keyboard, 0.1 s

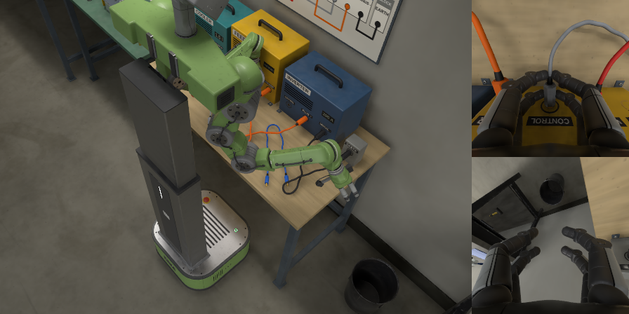R 454 1367 835, 48 87 -10, -22 23 95, 36, tips 18 -26 147, 18 26 146, -18 26 146, -18 -26 146. L 96 1439 1492, -1 100 0, -66 0 75, 2, tips 19 8 146, 18 -10 146, -18 -15 145, -18 14 145. Base. Camera 2337, 1 81 59, 100 -1 0

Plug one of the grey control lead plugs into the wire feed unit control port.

R> x1 L> d3 w3 x2
